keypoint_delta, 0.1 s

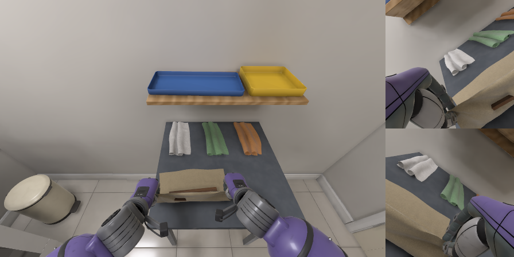R 129 555 227, 0 99 10, 0 -10 99, 0, tips 15 44 122, 20 57 125, 4 58 124, -13 54 122. L -131 538 205, 0 99 16, 0 16 -99, 0, tips 16 -44 122, 20 -57 125, 4 -55 124, -13 -52 122. Base. Head 0 45. Camera 631, 0 70 71, 100 0 0

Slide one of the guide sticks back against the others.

R500498502500500495500499504t501507497i500492497m500499500r500501500 L500498502500500501500500501t501492497i500507498m500501499r500500500 B500500500
